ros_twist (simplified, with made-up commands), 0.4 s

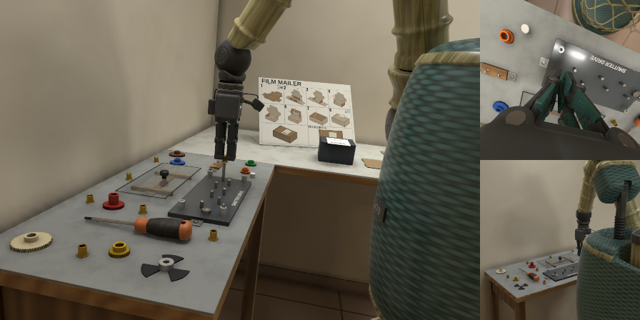R 505 -271 86, 0 0 -100, 3 100 0, 5. Base. Camera 405 589 293, 7 -97 -25, -99 -9 9

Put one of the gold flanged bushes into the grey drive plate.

twist: {linear: {x: 0.001, y: 0.002, z: -0.019}, angular: {x: 0.00, y: 0.00, z: 0.00}}
gripper: {position: 0.000}
cmd_vel: {linear: {x: 0.000, y: 0.000}, angular: {z: 0.000}}
